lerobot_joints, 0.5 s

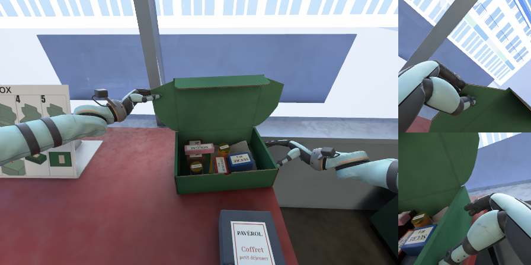R joints 83 74 -94 84 23 27 125, 637 -218 862, 2 91 -42, 100 -1 0, 81, tips 12 -11 103, 18 89 104, 3 89 106. L joints 89 65 -80 79 55 18 120, 720 149 1033, 19 -98 1, -98 -19 0, 0, tips 13 -32 103, 17 -42 104, 2 -42 105. Torso joints 157. Base. Head 2 24. Camera 216 2 1280, 79 3 -62, 3 -100 -1
{"right_j1.pos": 83.0, "right_j2.pos": 73.6, "right_j3.pos": -94.0, "right_j4.pos": 83.9, "right_j5.pos": 22.7, "right_j6.pos": 26.7, "right_j7.pos": 124.5, "right_grip.pos": 100, "right_thumb_x.pos": 12.4, "right_thumb_y.pos": -10.6, "right_thumb_z.pos": 103.2, "right_index_x.pos": 18.2, "right_index_y.pos": 88.8, "right_index_z.pos": 104.3, "right_middle_x.pos": 3.5, "right_middle_y.pos": 89.5, "right_middle_z.pos": 105.5, "left_j1.pos": 88.7, "left_j2.pos": 65.4, "left_j3.pos": -79.9, "left_j4.pos": 79.5, "left_j5.pos": 54.6, "left_j6.pos": 17.9, "left_j7.pos": 120.3, "left_grip.pos": 0, "left_thumb_x.pos": 13.0, "left_thumb_y.pos": -32.3, "left_thumb_z.pos": 103.4, "left_index_x.pos": 17.3, "left_index_y.pos": -41.6, "left_index_z.pos": 104.2, "left_middle_x.pos": 2.5, "left_middle_y.pos": -41.7, "left_middle_z.pos": 105.3, "t1.pos": 156.5, "forward.pos": 0.0, "left.pos": 0.0, "turn_left.pos": 0.0, "pan.pos": 1.9, "tilt.pos": 24.0}

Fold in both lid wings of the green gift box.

{"right_j1.pos": 80.1, "right_j2.pos": 75.3, "right_j3.pos": -90.2, "right_j4.pos": 90.7, "right_j5.pos": 26.3, "right_j6.pos": 20.7, "right_j7.pos": 122.2, "right_grip.pos": 100, "right_thumb_x.pos": 14.9, "right_thumb_y.pos": -9.4, "right_thumb_z.pos": 103.9, "right_index_x.pos": 18.1, "right_index_y.pos": 89.0, "right_index_z.pos": 104.8, "right_middle_x.pos": 3.6, "right_middle_y.pos": 89.0, "right_middle_z.pos": 105.4, "left_j1.pos": 96.6, "left_j2.pos": 62.0, "left_j3.pos": -93.3, "left_j4.pos": 69.4, "left_j5.pos": 42.6, "left_j6.pos": 31.6, "left_j7.pos": 131.8, "left_grip.pos": 0, "left_thumb_x.pos": 17.0, "left_thumb_y.pos": -60.8, "left_thumb_z.pos": 87.0, "left_index_x.pos": 16.3, "left_index_y.pos": -24.7, "left_index_z.pos": 95.2, "left_middle_x.pos": 4.4, "left_middle_y.pos": -28.7, "left_middle_z.pos": 97.3, "t1.pos": 156.5, "forward.pos": -0.1, "left.pos": 0.1, "turn_left.pos": 0.0, "pan.pos": 2.1, "tilt.pos": 24.0}
